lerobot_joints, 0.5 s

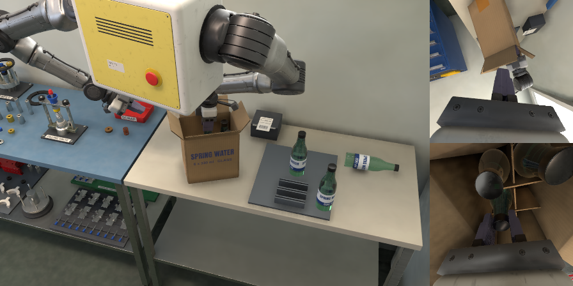R joints 50 5 -107 83 53 -66 141, 335 69 1065, -4 6 -100, -78 -63 0, 28. L joints -34 71 -36 124 30 2 141, 187 258 1169, 41 -70 -58, 89 16 44, 0. Torso joints 759. Base. Camera -701 -592 2039, 64 39 -66, 50 -87 -3
{"right_j1.pos": 50.5, "right_j2.pos": 5.3, "right_j3.pos": -106.6, "right_j4.pos": 83.0, "right_j5.pos": 53.0, "right_j6.pos": -66.1, "right_j7.pos": 141.5, "right_grip.pos": 30, "left_j1.pos": -33.8, "left_j2.pos": 71.5, "left_j3.pos": -36.1, "left_j4.pos": 124.4, "left_j5.pos": 29.7, "left_j6.pos": 1.9, "left_j7.pos": 140.8, "left_grip.pos": 0, "t1.pos": 758.8, "forward.pos": 0.0, "left.pos": 0.0, "turn_left.pos": 0.0}

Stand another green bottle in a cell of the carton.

{"right_j1.pos": 50.5, "right_j2.pos": 5.2, "right_j3.pos": -106.7, "right_j4.pos": 82.8, "right_j5.pos": 53.2, "right_j6.pos": -66.0, "right_j7.pos": 141.4, "right_grip.pos": 46, "left_j1.pos": -33.8, "left_j2.pos": 71.5, "left_j3.pos": -36.2, "left_j4.pos": 124.3, "left_j5.pos": 29.6, "left_j6.pos": 1.9, "left_j7.pos": 140.8, "left_grip.pos": 0, "t1.pos": 758.9, "forward.pos": 0.0, "left.pos": -0.1, "turn_left.pos": 0.0}
